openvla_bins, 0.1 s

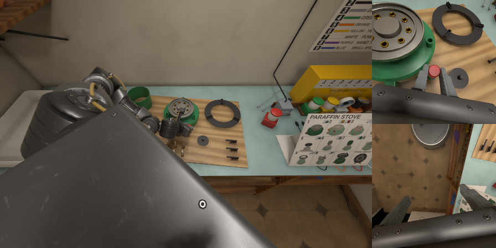R 423 210 264, 0 57 82, -31 -78 54, 110. L 15 14 815, 42 -3 90, 78 52 -35, 25. Base. Head 43 56. Camera 780, 0 -56 -83

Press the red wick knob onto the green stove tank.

128 128 128 128 128 128 255 128 129 129 128 128 128 0 128 128 128 128 128
